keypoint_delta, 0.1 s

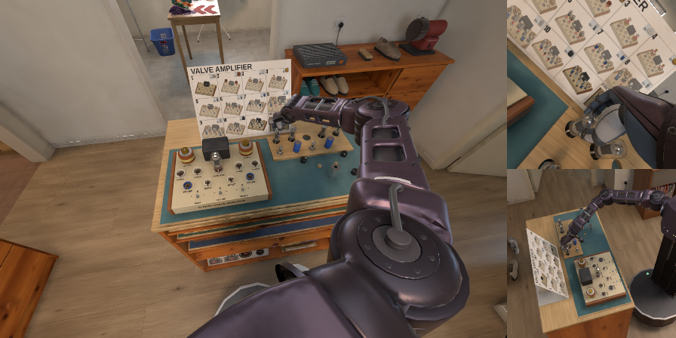R 98 534 606, 0 100 0, -24 0 97, 22, tips 12 21 104, 20 55 106, 5 56 105, -8 34 51, -18 33 46. Base. Head -35 53. Camera 614, 0 80 61, 100 0 0

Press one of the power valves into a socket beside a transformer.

R500485500497501514504501485t502515496i498491497m500494498r500500498l500500499 B500500500
